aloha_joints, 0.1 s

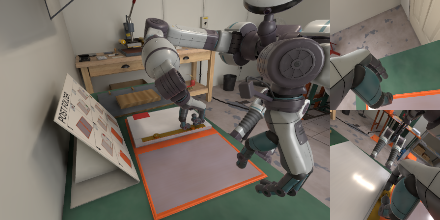R joints 139 23 -113 97 -44 84 66, 603 4 24, 1 0 -100, -100 7 -1, 7, tips 24 38 133, 26 76 136, 9 55 82. L joints 132 63 -90 110 85 -101 143, 705 334 109, 10 -43 -90, 7 -90 44, 41, tips 22 -28 153, 30 -88 154, 6 -89 154. Torso joints 286. Base. Camera 1020 470 434, -46 -76 -46, -84 54 -5
[2.312, 1.101, -1.574, 1.922, 1.489, -1.764, 2.491, 0.34, 0.022, -0.028, 0.153, 0.030, -0.088, 0.154, 0.006, -0.089, 0.154, 2.430, 0.393, -1.973, 1.696, -0.775, 1.467, 1.158, 0.06, 0.024, 0.038, 0.133, 0.026, 0.076, 0.136, 0.009, 0.055, 0.082, 0.286, 0.000, 0.000, 0.000]

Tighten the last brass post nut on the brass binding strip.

[2.310, 1.100, -1.576, 1.920, 1.488, -1.763, 2.489, 0.34, 0.022, -0.028, 0.153, 0.030, -0.088, 0.154, 0.006, -0.089, 0.154, 2.449, 0.503, -2.008, 1.762, -0.713, 1.185, 1.496, 0.00, 0.025, 0.049, 0.129, 0.028, 0.062, 0.129, 0.009, 0.056, 0.080, 0.287, 0.000, 0.000, 0.000]
